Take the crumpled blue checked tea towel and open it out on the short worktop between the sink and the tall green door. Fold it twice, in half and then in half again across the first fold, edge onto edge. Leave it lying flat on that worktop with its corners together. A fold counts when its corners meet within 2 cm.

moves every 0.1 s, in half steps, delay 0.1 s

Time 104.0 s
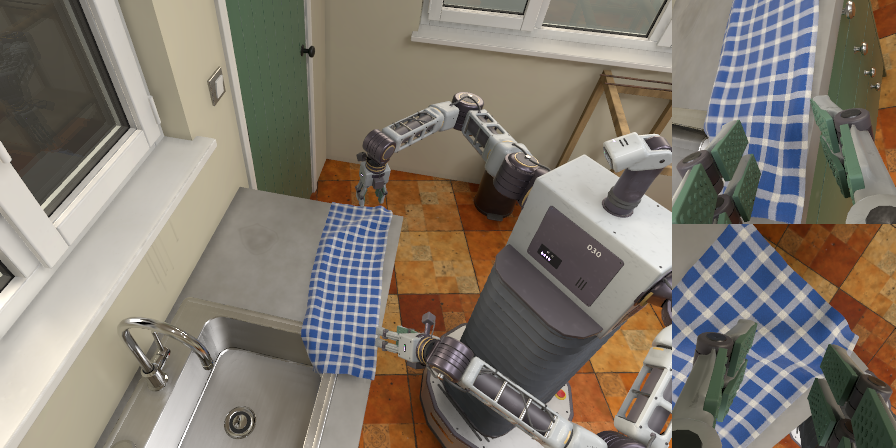C549 R530764510495599510595502530054e614721567 L539772388457569558590535525054e650756308

R456480456498468498500e436484482 L511482531514478477500
R460488454498468498500e436490478 L513488531512478475500
R463488451498468498500e440488477 L511484533512478475500
R465494449498468498500 L511484535512476475500
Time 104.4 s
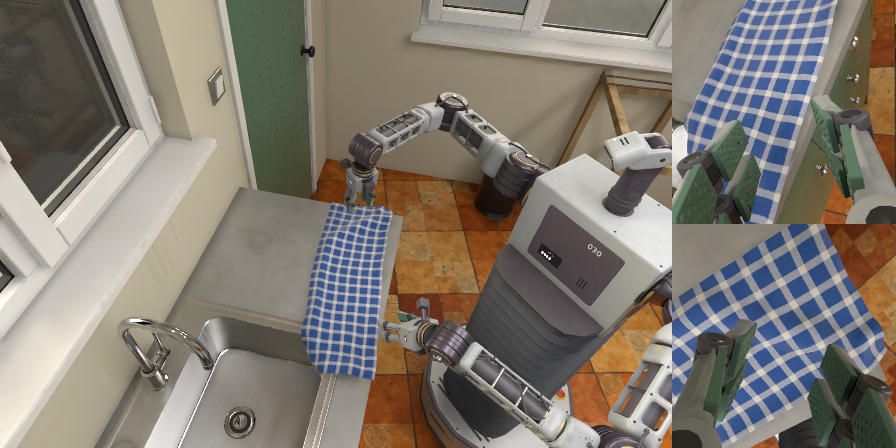C549 R521761500496600507585500552054e600718563 L541769395460571557589515543054e646755310

R465496449498468498500 L511484537510476477500
R469502449498468498500 L512488543510474477500
R471504448498468498500 L513490549508472479500
R471508446498468498500 L511494557504470482500
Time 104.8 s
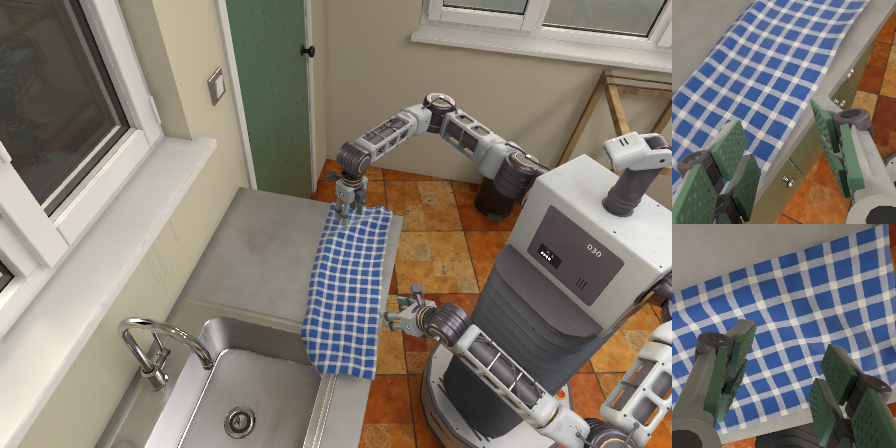C549 R513762489497600505570499571054e588715558 L542767403462574556580496560054e642754314

R473510446498468498500 L512498567502468484500
R475512446498468500500 L513504575499466486500
R475510446496468500500 L512508583493466491500
R475510446498468498500 L512510589489466495500
